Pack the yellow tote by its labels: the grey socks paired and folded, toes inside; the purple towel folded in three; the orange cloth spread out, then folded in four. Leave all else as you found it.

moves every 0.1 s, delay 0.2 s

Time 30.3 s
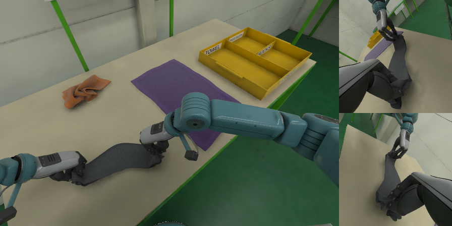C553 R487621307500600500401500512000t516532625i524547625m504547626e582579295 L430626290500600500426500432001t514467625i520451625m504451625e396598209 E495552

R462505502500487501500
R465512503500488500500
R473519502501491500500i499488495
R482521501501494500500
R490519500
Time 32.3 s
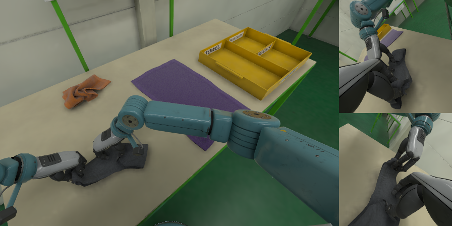C553 R451630307500600500401500487028t515525624i521568626m504568625e544578298 L431626290500600500426500432001t514467625i520451625m504451625e396598209 E495552

R501472500e504480511
R502479500e504484508
R502488500e503490505
Re502496502
R500500500
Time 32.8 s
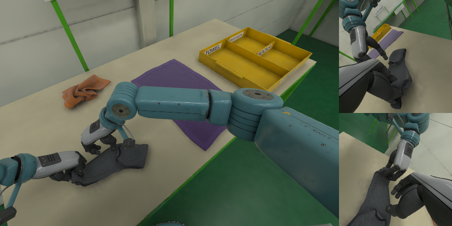C553 R448618306500600500401500487028t515525624i521568626m504568625e543567303 L430625289500600500426500432001t514467625i520451625m504451625e396598209 E495552

hold
hold
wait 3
R509500501t500499500i500501499m500501500
R520499503t500493500i500507499m500507500
R536499505t500488500i500512500m500512500
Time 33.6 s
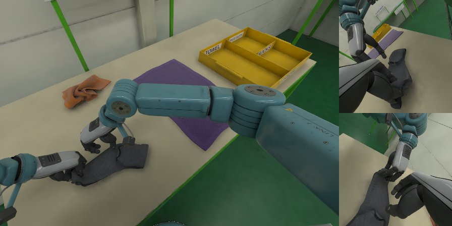C553 R449617306500600500401500487028t515525624i521568626m504568625e543566303 L431626289500600500426500432001t514467625i520451625m504451625e396598209 E495552

R547499506
R553499507 L503497501500501500500
R555499508e553496498 L507493503500503500500
R556499508e553494495 L514485507499507501500
R556499508e552494491 L522479511499512501500
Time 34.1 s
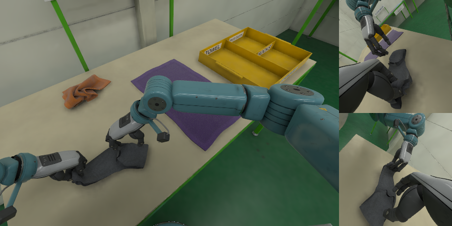C553 R470616309500600500401500487051t515514624i521580626m504580625e562567305 L431625290500600500426501433001t514467625i520451625m504451625e396598209 E495552

R555499507e550495487 L529478515500515500500
R555498508e548493484 L534481518500517500500
R555498508e546492481 L537487519500519499500
R555499508e543491479 L537494519500519499500
R555499507e540491477 L536504518500518499500
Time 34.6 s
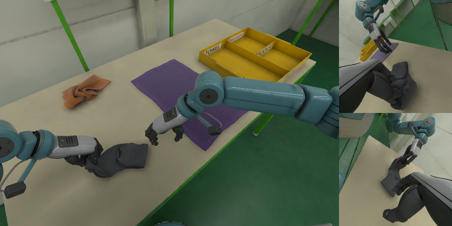C553 R499615313500600501401500487052t515513624i521580626m504580625e589564300 L445615297499600500412499453001t514467625i519451625m504451625e395599229 E495552

R553499507e537491476 L533511517500516500500
R545499506e529492479 L527518514500514500500
R534499505e520493484 L521521510500511500500
R519500503 L514522506500507499500
R507500501 L509520504501504499500
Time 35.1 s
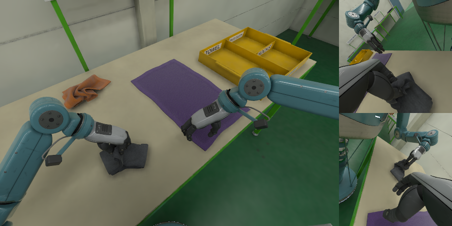C553 R526614317500600500401500487052t515513624i521580626m504580625e609559288 L462620305499600499402499481001t515467625i519451625m504451625e404600248 E495552

L505516503
L504509502500501500500
L504503501t502486496i501505498m500499499
L503501500t501498498i502492500m500489500
L503500500t500507499i501484501m500485500
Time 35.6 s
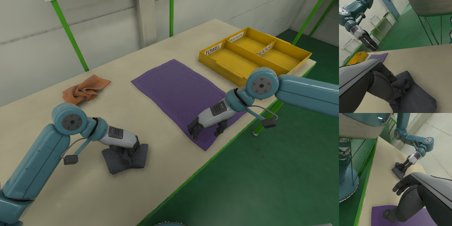C553 R529614317500600500401500487052t515513624i521580626m504580625e612559285 L466628307500600499401500487001t515467625i519451625m504451625e408602249 E495552

L504500500t500509499i500481499m501486499
L507500501t500510500i500483499m500488500
L510500502t500505500i500493499m500494500
L516500503t500501500i500499500
L522500503
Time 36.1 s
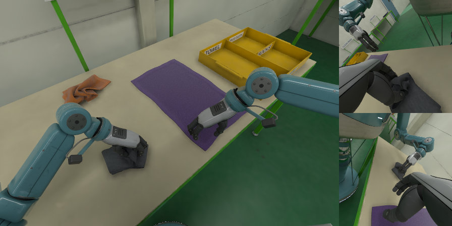C553 R529614317500600500401500487052t515513624i521580626m504580625e612559285 L468628307500600499401500487028t515475624i521431625m504433625e409602250 E495552

L525500503
L526499503
L525499503
L523497503
L518488503e516500509
